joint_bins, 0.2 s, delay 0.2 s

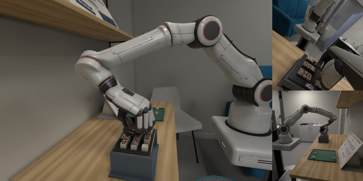R joints -24 43 67 -35 137 153, 523 255 109, -6 0 -100, -100 1 6, 0, tips 24 55 155, 27 75 157, 9 62 105, -14 57 93, -30 56 84. Torso joints 440. Base. Camera 418 679 379, 24 -94 -24, -97 -24 -3

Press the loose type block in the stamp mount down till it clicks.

128 130 129 131 123 130 0 128 128 128 128 126 127 128 128 125 128 128 126 128 128 126 128 128 128 128
